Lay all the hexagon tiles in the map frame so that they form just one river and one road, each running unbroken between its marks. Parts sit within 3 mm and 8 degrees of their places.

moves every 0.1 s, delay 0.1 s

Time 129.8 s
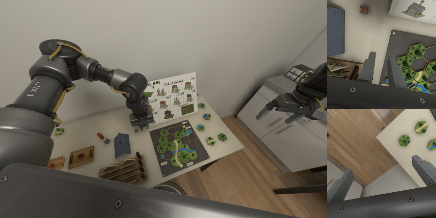C551 R622603316500600500401500516110e640507255 L474639327500600500596500530023e422545335 E509550

B539501535
B525501523
B510500510
R501499494 L502497496
hold
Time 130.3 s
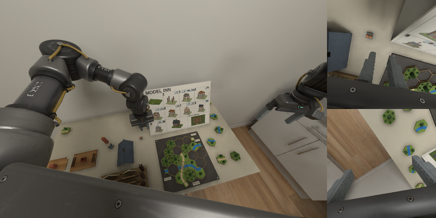C551 R622603316500600499401500516110e640506261 L474640327500600500596500530023e420545335 E509550

hold
hold
L499502503
hold
hold
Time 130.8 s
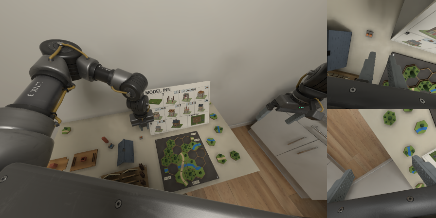C551 R622603316500600500401500516110e640507261 L475639327500600500596500530023e421545336 E509550

L500499498
hold
R500500501
L500500501500500500504
L495500502500499500500
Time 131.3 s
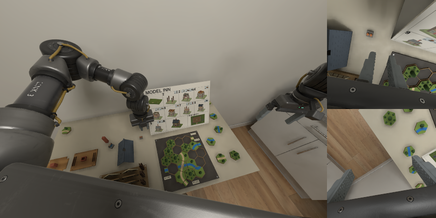C551 R622602316500600500401500516110e640507262 L475639327500600500596500530023e420545337 E509550

L488500504500498500500
L478500508500495500500
L471500512500492500500
L462501515500490500500
L456501517500490500500
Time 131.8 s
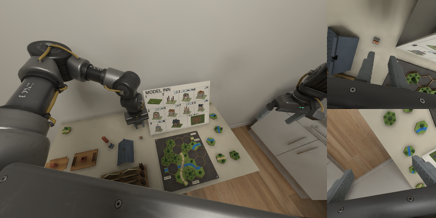C550 R622602316500600500401500516110e640507262 L466639331500600500593500537027e413545335 E509550

L449502518500490500500
L444502518500490500500e451498477
L441503517500489500500
L441503515500490500500
L440504513500490500500
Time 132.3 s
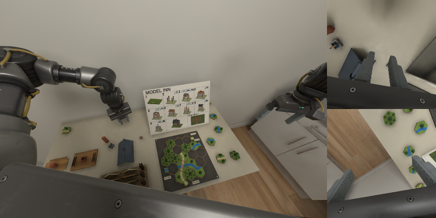C550 R622602316500600500401500516110e640507262 L441640339501600500585500552027e390545326 E509550

L440505511500490501500
L439506509500490501500
L438506507500490501500e466502469
L439507505501490500500e470502469
L439507503501489500500
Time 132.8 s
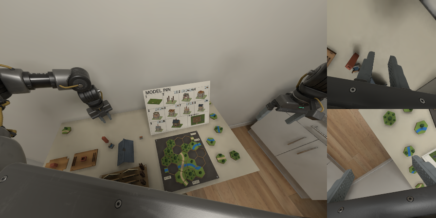C550 R622602316500600500401500516110e640507262 L411643344500600499576500565027e371548311 E509550

L439508501500489500500
L439509499500490500500
L439510498500490501500
L440510496500490501500
L440510496500490501500
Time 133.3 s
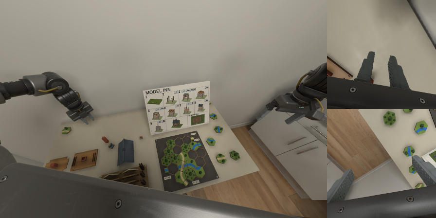C550 R622603316500600500401500516110e640507262 L382648344501600500563500578027e359551297 E509550

L439511495500490500500
L440512495500490500500
Re500501500 L442511496501489501500e495503491
L448508497501490501500
L452504499501490501500
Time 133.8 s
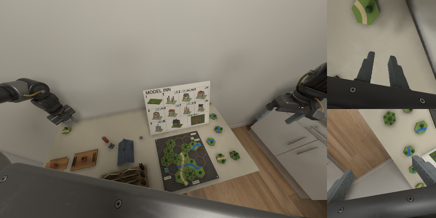C550 R622602316500600500401500516110e640507262 L354653342500600500549500587027e354553289 E509550

L460501500500490500500
L467500501500490501500
L475501502500492501500
L484503502500494501500
L492503501
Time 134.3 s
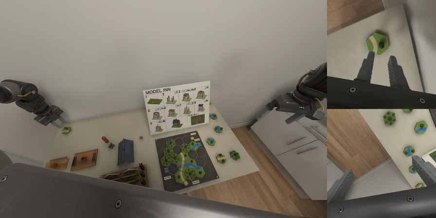C550 R622602316500600500401500516110e640507262 L337654342500600500535500594027e355555290 E509550

hold
hold
hold
L500511500
L499522500
L499529500
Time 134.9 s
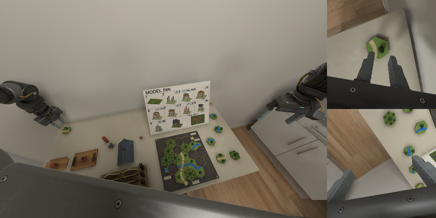C550 R622602316500600500401500516110e640507262 L335657342500600500533500594027e356556292 E509550

L499526501500500500473
L500518500
L500508500
L500502499
hold
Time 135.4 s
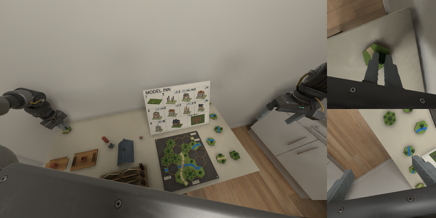C550 R622602316500600500401500516110e640507262 L335665343500600500533500594012e358562295 E509550

hold
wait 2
L500494499500499500500
L500485499
L503474500500497500500
L508467499500496500500
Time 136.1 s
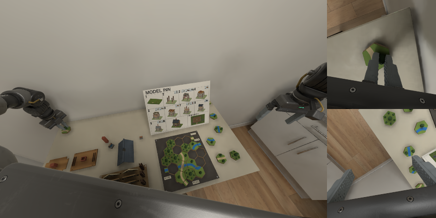C551 R622602316500600500401500516110e640507262 L335662342500600500532500595012e357559293 E509550

L518462498500495500500
L530460497500494500500
L542466495499494500500
L552472493499494499500
L558478493499495499500
